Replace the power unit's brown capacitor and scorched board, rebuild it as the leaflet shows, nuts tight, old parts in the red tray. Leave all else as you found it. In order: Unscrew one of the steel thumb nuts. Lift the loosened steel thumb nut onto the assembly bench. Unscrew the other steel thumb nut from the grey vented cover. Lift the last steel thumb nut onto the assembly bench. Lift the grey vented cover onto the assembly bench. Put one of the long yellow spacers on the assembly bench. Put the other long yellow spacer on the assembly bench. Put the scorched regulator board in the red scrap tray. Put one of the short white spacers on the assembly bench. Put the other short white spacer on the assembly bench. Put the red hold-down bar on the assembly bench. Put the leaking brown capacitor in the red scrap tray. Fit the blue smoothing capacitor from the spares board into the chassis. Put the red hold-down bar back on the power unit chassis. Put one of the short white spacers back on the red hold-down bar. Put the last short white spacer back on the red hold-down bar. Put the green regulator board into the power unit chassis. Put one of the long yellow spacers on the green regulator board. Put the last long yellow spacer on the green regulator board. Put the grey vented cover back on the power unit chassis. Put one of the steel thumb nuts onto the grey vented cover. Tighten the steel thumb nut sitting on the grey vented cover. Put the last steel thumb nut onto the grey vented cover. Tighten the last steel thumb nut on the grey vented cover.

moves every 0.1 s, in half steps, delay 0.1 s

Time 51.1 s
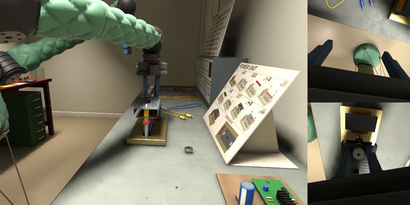C513 R498534450500600500599500514032e437472338 L468494510500600500497500400110e384458602

R498496498500612500500
R498494498500612498500
R496496497500612500500
R498496498500610500500e497476522
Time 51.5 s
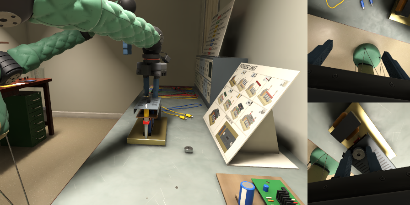C513 R498534450500600500578500437032e435465340 L468494510500600500497500400110e384458602

R498498498500612500500
R498496498498612500500
R496498497500614500500
R498496500500612498500e494472527
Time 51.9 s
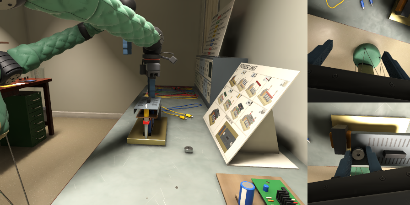C513 R498534450499600500507500400032e433458342 L468494510500600500497500400110e384458602

R498496498500610500500
R498494498500610500500
R498496498500612500500e493470533
R496498499500612500500
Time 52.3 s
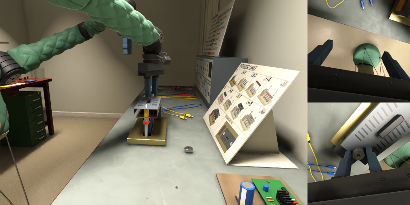C513 R498534450500600500433500426032e430450346 L468494510500600500497500400110e384458602

R498496500500614500500
R498496498500604500500
R498496498500564500500
R498496498500524500500
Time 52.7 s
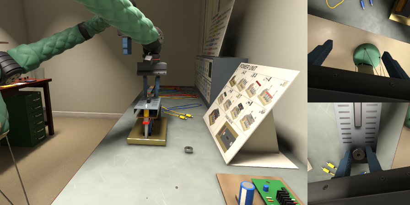C513 R498534450500600500400500496032e426440352 L468494510500600500497500400110e384458602

hold
hold
R496498497
R496498497500500500490
hold
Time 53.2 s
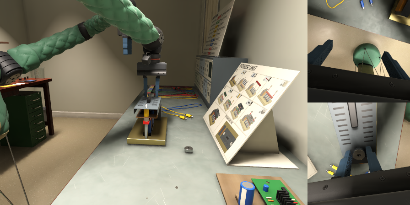C513 R498534450500600500400500498032e426440352 L468494510500600500497500400110e384458602

hold
hold
R498498500500492500500
R498498500500454500497
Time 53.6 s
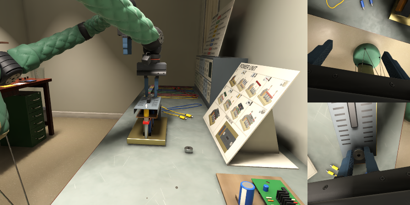C513 R498534450500600500400500498024e426440352 L468494510500600500497500400110e384458602

R498498500500414500500
R496498497500392500500e526552486
R496498497500384500500
R496498499502388500500
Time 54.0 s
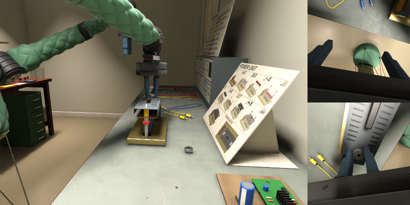C513 R498534450500600499414500449024e428446348 L468494510500600500497500400110e384458602

R496498499502386500500
R496498499500386500500e523550493
R496498497500388500500
R496498497500386502500
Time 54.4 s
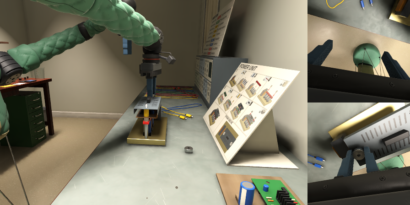C513 R499534450500600500478500402024e432454344 L468494510500600500497500400110e384458602

R496498497500388502500
R496498497502388500500e518546499
R496498497502384500500
R496498497500388500500
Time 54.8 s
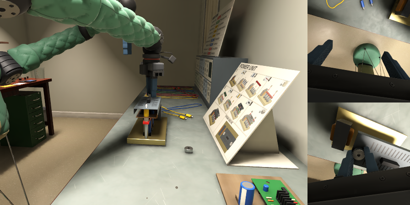C513 R498534450500600500565500424024e435464340 L468494510500600500497500400110e384458602

R496498497500388502500
R497498495500390502500e516540504
R497498495500386500500
R497498495500386500500
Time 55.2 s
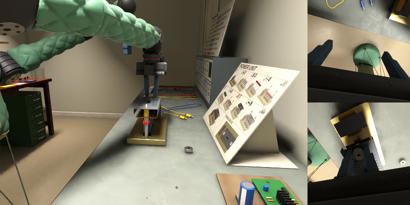C513 R498534450500600500600500496024e437471339 L468494510500600500497500400110e384458602

R497498495500388502500e513536508
R499498496500390502500
R499498496500388500500
R499498496500388500500e511532508
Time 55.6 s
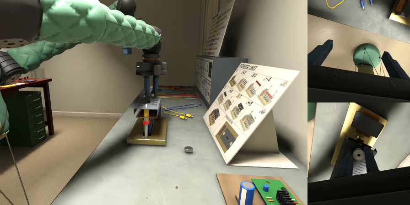C513 R498534450500600500578500562024e438475338 L468494510500600500497500400110e384458602

R499498496500386500500
R498498498500386500500
R498496498500388500500
R498496498500390500500e510526512
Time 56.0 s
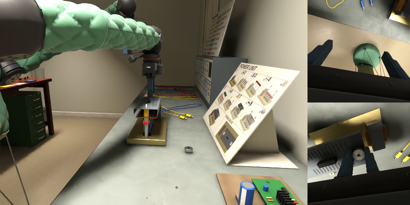C513 R498534450500600500507500600024e439480337 L468494510500600500497500400110e384458602

R498496498500396500508
R498496498500432500500
hold
R498498498500496500500
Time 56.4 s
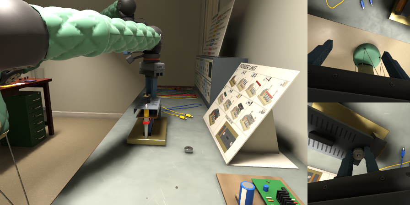C513 R498534450500600500441500581032e440484337 L468494510500600500497500400110e384458602

R498498498500508500500
R498498500500546500500
R498496500500586500500e500490512
R496496497500606500500
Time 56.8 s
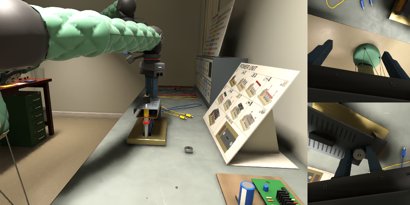C513 R498534450500600500452500588032e440483337 L468494510500600500497500400110e384458602

R496496497500614500500
R498496498500614500500e500486512
R498496498500612500500
R498496498500610500500
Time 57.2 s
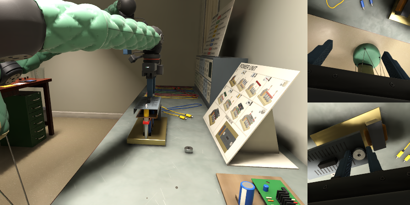C513 R498534450499600500530500595032e439478338 L468494510500600500497500400110e383458602

R498498500500610500500
R498496500500612498500e500480516
R496496497500614500500
R496494497500612500500
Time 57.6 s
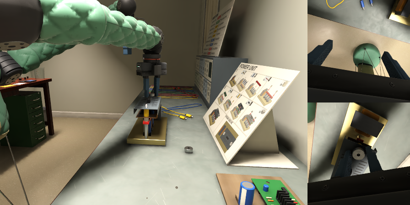C513 R498534450500600500590500543032e438474338 L468494510500600500497500400110e384458602

R498498498500612500500e499482518
R498498500500610500500
R498496500500614500500
R496498497500614500500
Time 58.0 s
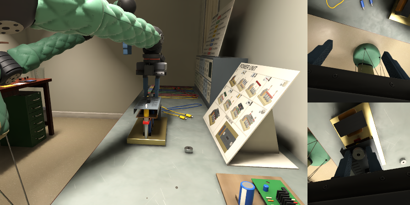C513 R498534450500600500594500465032e436467339 L468494510500600500497500400110e384458602

R498496498500612498500e495474519
R498496498498612500500
R498494498500610500500
R498496498500612500500e496476524
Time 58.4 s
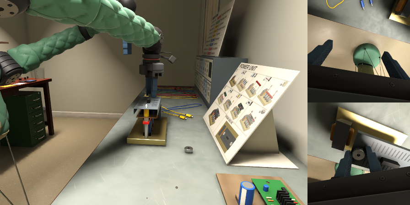C513 R498534450500600500538500407032e434461341 L468494510500600500497500400110e384458602

R498498498500612500500
R496496499500612500500
R496496497500612500500e493470531
R498496498500610500500
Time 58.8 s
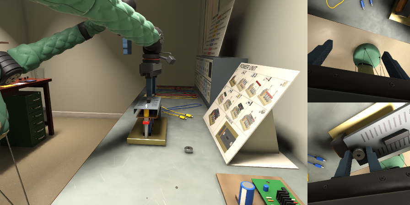C513 R498534450500600500448500414032e430451345 L468494510500600500497500400110e384458602

R498496498498612500500
R498496500498614500500
R498496498500604500500
R498496498500566498500
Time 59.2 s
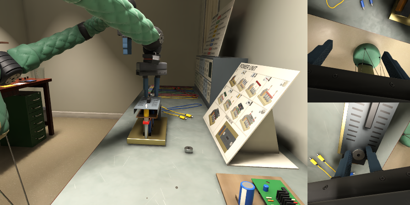C513 R498534450499600499405499469032e428444350 L468494510500600500497500400110e384458602

R496498497500526500500
hold
hold
R498496498500500500489
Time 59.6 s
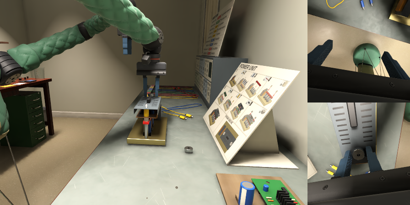C513 R498534450499600500400499498032e426441351 L468494510500600500497500400110e384458602

R498496498
hold
hold
R498496498500492498500
